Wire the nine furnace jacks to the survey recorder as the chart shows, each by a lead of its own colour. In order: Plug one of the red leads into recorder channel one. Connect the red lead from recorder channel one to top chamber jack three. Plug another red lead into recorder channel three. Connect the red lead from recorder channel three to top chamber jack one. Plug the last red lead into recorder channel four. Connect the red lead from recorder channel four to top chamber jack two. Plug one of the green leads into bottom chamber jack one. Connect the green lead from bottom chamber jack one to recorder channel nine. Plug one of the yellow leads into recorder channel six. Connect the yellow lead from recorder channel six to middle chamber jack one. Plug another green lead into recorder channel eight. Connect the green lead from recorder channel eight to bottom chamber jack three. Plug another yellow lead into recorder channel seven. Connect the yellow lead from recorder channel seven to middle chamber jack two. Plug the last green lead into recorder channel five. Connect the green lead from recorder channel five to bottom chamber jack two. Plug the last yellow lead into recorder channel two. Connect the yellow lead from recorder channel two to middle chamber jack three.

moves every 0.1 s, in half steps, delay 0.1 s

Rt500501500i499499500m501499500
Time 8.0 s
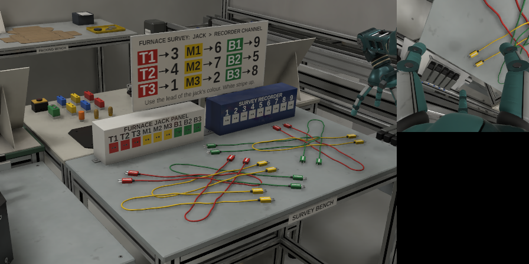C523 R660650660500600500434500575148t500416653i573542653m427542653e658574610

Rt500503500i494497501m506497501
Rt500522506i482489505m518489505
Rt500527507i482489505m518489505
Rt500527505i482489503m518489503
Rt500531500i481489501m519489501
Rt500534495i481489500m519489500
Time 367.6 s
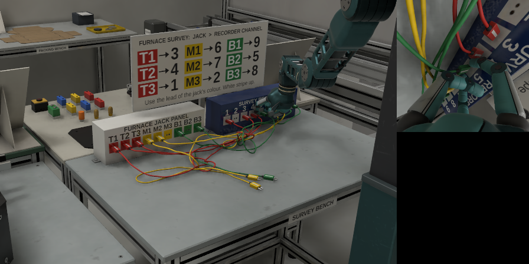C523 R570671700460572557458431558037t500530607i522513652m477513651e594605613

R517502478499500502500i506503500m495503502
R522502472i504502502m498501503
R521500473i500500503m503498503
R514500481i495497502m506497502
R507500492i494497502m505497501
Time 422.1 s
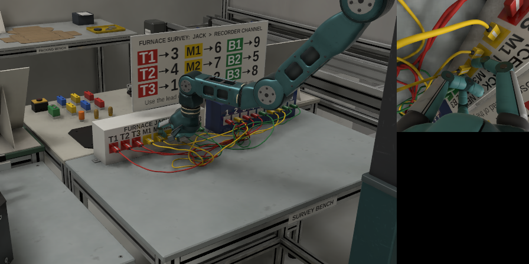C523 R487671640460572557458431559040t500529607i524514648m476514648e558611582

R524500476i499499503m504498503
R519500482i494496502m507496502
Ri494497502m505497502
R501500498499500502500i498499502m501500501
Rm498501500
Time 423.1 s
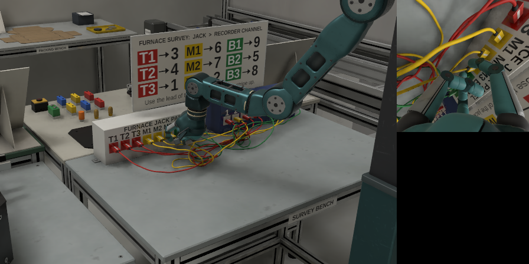C523 R491671635460572556458431559026t500529607i515509654m486508653e563615578

Ri498499499
hold
hold
hold
hold
Rt500500499
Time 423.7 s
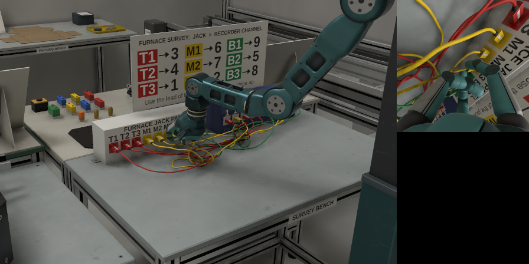C523 R491671635460572556458431559022t500529605i512507652m488507652e563615578

Rt500500498
Rt500500499
hold
Rt500500501
R497500503
R495498506t500500501
R490498512
R487498518t500500498i502501501
R480496523i504502503
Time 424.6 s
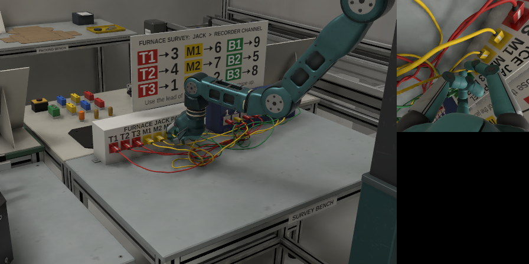C523 R491671636460573556458432560019t500529606i510506651m489506652e562614579

R476494527i507504504m497501502
R476494527i509505505m495503503
R479498524i512507506m492504505
Rt500500501i513508506m490506505
Rt500500502i515509506m489506505
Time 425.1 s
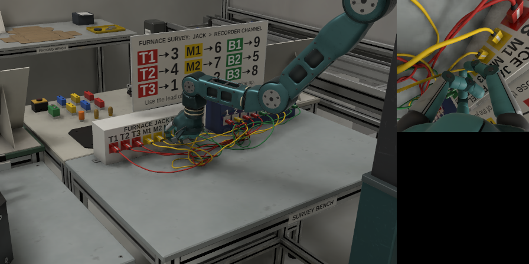C523 R489671636461573556458432560018t500529605i509505651m490506651e559612581

hold
hold
R482498521
R487496515
R493492505
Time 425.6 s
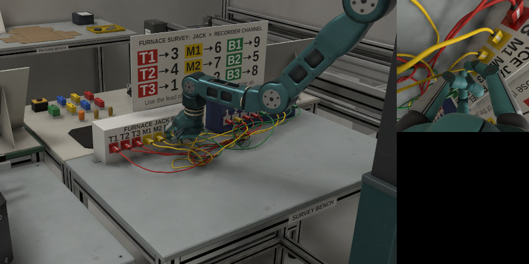C523 R489671636461573556458432560018t500529606i510506651m490506651e560613581

R504482493503500503500
R514464478505500504500t500500498i502501501m498501501
R527448463506500505500i493496497m499500500
R537434448510500506500t500500499m503498499
R540426442513500509500t500500501m502499499
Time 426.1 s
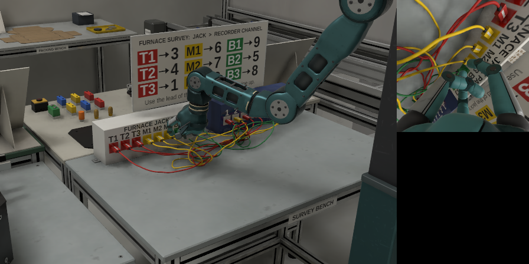C523 R494661630458569559460428556024t500529604i514508653m486508653e568619574

R541422440518500513500t500500502m502499499
R541426440519500514500
R543432442521502513500
R540440445521502513500
R531456458516500512500
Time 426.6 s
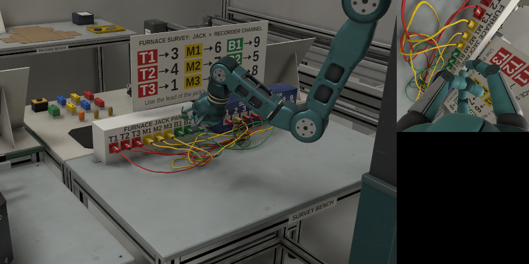C523 R504642615451553569469415544022t500529606i513507653m488507653e582626562

R521472473510500506500t500500499
R509488487505500504500
hold
hold
Rt500500501
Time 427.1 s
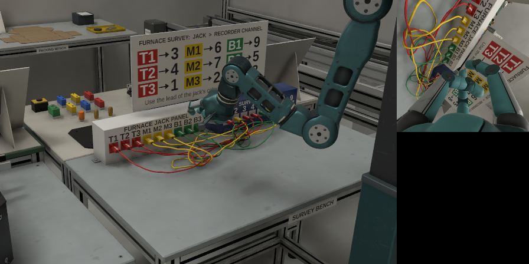C523 R507639611449548571472413540022t500529605i513507653m488507652e586627559

Rt500486526
Rt500454546i504502500m496502500
Rt500449539i509505500m491505500
Rt500459519i513508500m487508500
Rt500474505i515509500m485509500
